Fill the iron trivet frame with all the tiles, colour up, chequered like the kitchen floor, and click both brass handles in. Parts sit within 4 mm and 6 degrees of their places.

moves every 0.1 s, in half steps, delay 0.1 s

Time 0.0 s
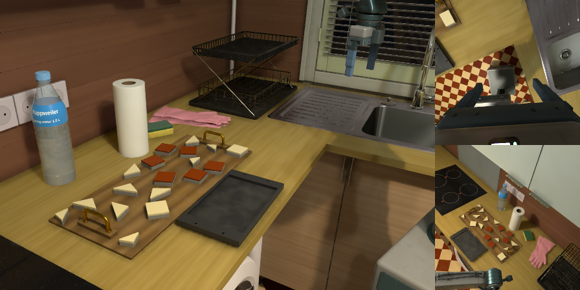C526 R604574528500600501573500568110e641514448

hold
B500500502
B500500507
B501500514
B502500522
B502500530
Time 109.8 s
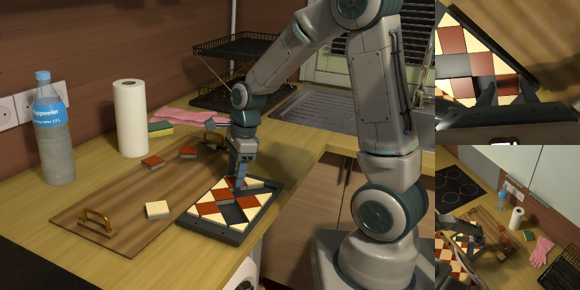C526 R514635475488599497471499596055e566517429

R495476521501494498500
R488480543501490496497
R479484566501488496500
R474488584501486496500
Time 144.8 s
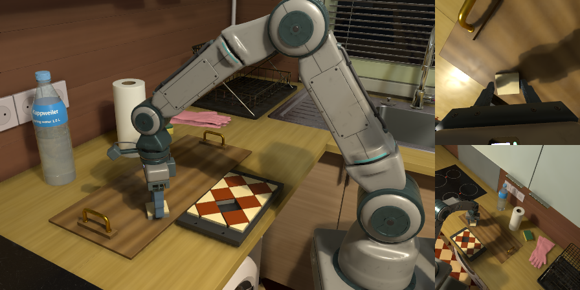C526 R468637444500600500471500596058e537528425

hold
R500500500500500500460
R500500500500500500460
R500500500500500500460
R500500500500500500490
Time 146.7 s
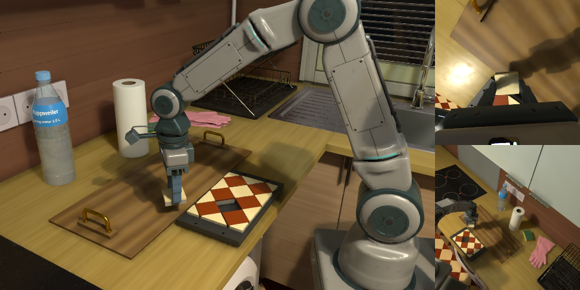C526 R478627444499600500471500596049e549521422

R584496504
R584502504
R584508504
R579514505
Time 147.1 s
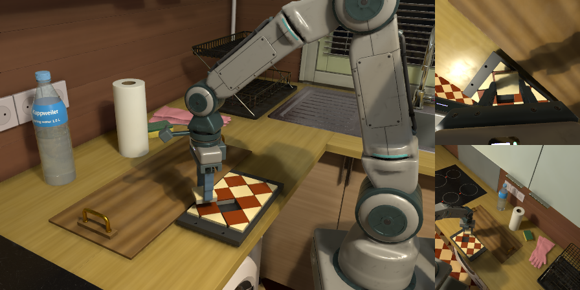C526 R498627445499600500471500596049e562516419

R563518504
R539518503
R519512501
R507506500
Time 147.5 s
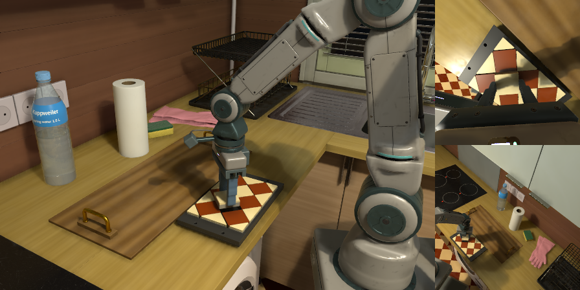C526 R509630446499600500471500596049e570514417

hold
hold
R500500500
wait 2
R502502501500498500500
R502504501
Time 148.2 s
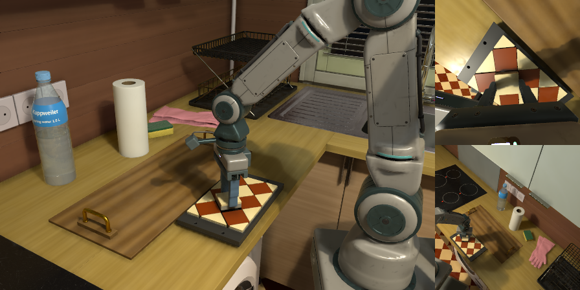C526 R510631446499600500471500596049e570514417

R501508503
R499510502
R500512500
R501512498
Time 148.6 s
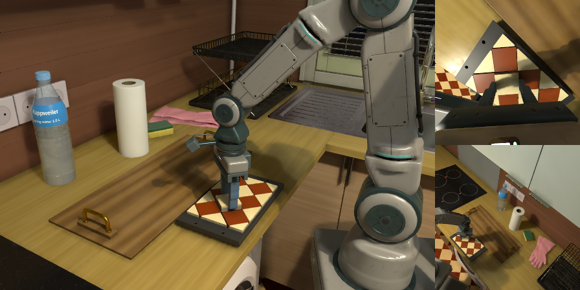C526 R510632447500600500470500596049e569515417

R500510500
R499506502
R500504500
hold
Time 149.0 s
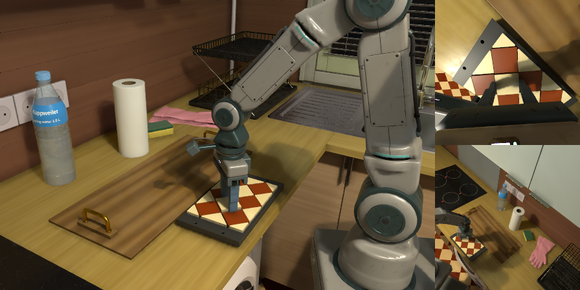C526 R510635447500600500470500596049e567515418

R500500500
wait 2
R500500500500500500510
R500500500500500500506
hold
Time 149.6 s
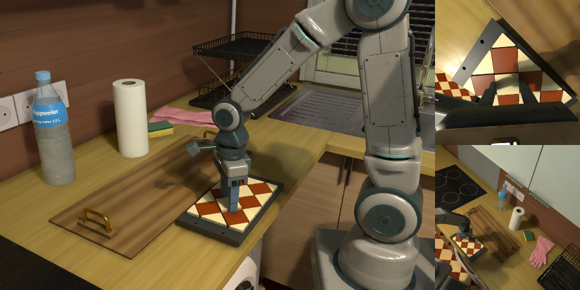C526 R510635446499600500470500596049e567515418

hold
hold
hold
R500488500
R498474499
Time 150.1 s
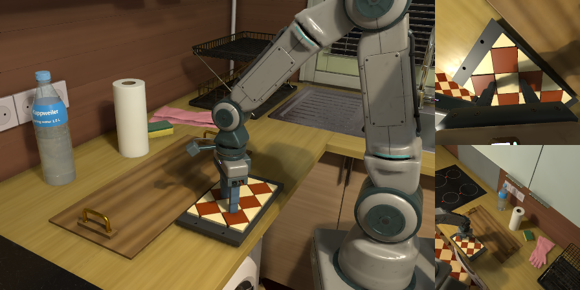C526 R510635446500600500470500596055e567515418

R483466496500492500500
R465464491500484500540
R438468484500480500540
R420472479500478500540
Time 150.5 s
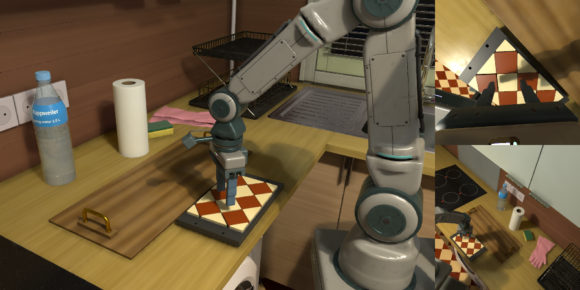C526 R507629446499600500465500594055e569514417

R409480477500476500516
R406486475500476500500
R406490475500476500500
R406492475500474500500
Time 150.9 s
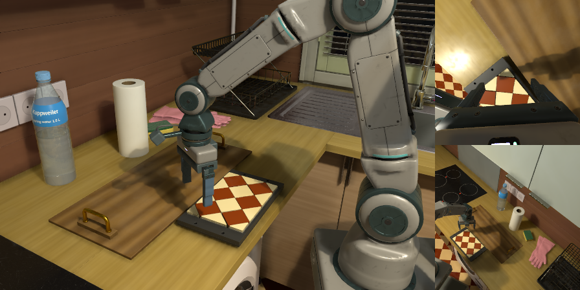C526 R489624441500600500450500587101e559517419

R406494475500476500500
R403496475499476502500
R403498475499476502500
R405500476500476500500
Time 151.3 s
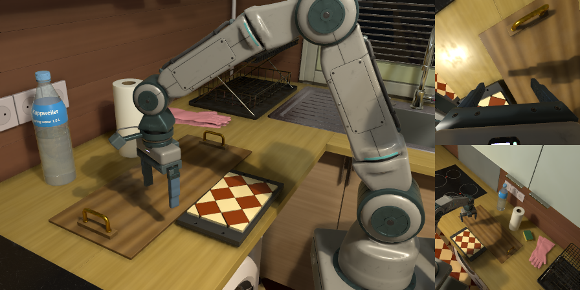C526 R469622435500600500435500576101e545523421

R406502475502476501500
R408506476501476503500
R416508477499476502500
R426510481500476500500
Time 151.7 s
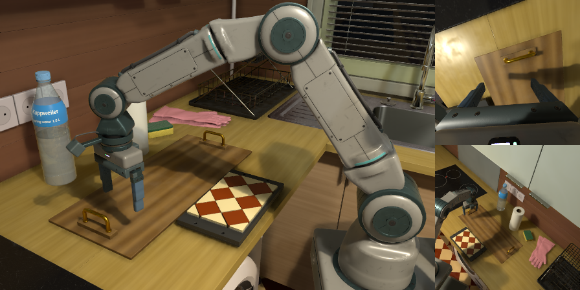C526 R451622430500600501424500565101e531532422

R444512486500478500500
R463512490499482502500
R483506496499488502500
hold
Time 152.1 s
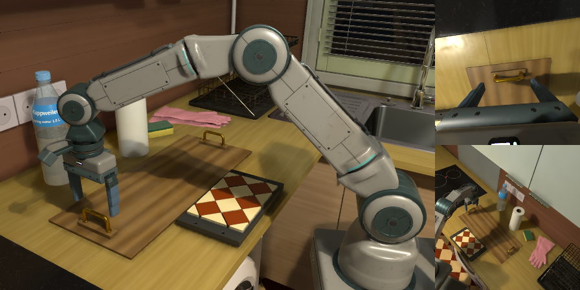C526 R437625426500600500414500551101e521540423

hold
hold
R503512499502500501492
R503526499
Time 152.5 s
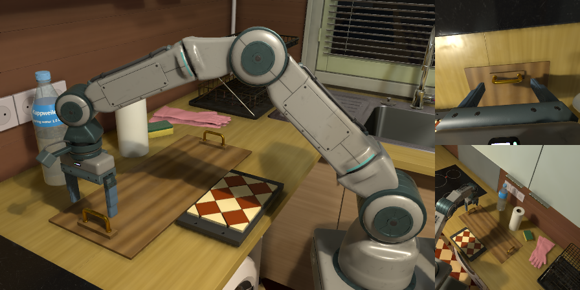C526 R436625426500600500413500549101e520541423

R503540499
R500546500
R500540500
R501526498
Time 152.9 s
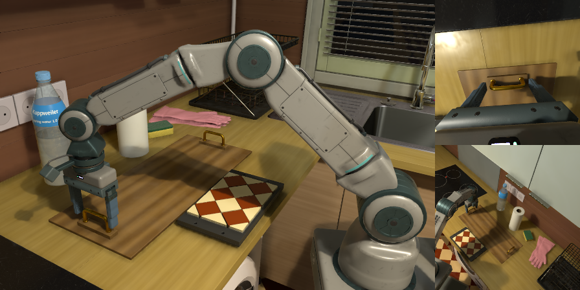C526 R436634426499600501413499549093e519542423

R501512498
hold
hold
hold
R500500500500500500460
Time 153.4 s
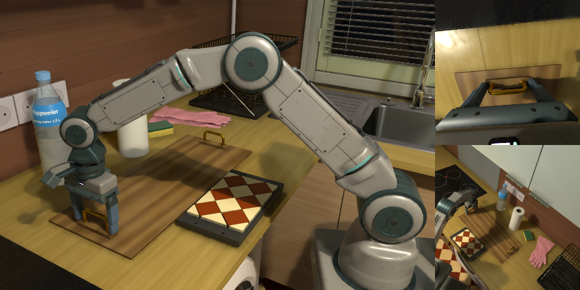C526 R437636426499600501413499549093e518543423

R500500500500500500460
R500500500500500500460
R500500500500500500490
R500500500500500500490
R500500500500500500490
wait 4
R500490500
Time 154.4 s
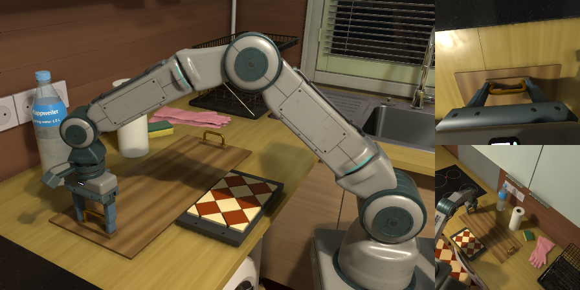C526 R437636426499600501413499549078e518543423

R500480500
R500462500
R500452500
R502456501
